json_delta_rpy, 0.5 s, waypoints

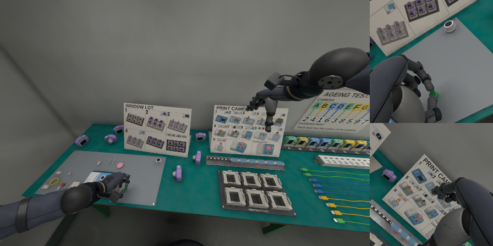R 451 -308 387, 0 0 -100, 100 0 0, 96, tips 15 -12 123, 21 106 124, 4 106 125, -13 107 122, -28 104 102. L 395 235 61, -2 -12 -99, -98 20 0, 2, tips 18 -34 106, 20 -57 108, 6 -45 63, -10 -42 56, -22 -42 51. Base. Camera 135 -10 657, 76 -8 -65, -11 -99 0

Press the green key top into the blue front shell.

{"right": {"position": {"x": 0.0, "y": 0.4, "z": 0.1}}, "left": {"position": {"x": 26.1, "y": 98.8, "z": 10.5}, "rotation": {"roll": -0.3, "pitch": 0.1, "yaw": 0.2}, "grip": 0.00, "thumb": {"thumb_x": 1.1, "thumb_y": -9.6, "thumb_z": -5.1}, "index": {"index_x": 0.9, "index_y": 9.0, "index_z": -5.8}, "middle": {"middle_x": 0.0, "middle_y": -0.1, "middle_z": 0.0}, "ring": {"ring_x": -0.1, "ring_y": -0.2, "ring_z": -0.1}, "little": {"little_x": 0.6, "little_y": 0.8, "little_z": 0.6}}}
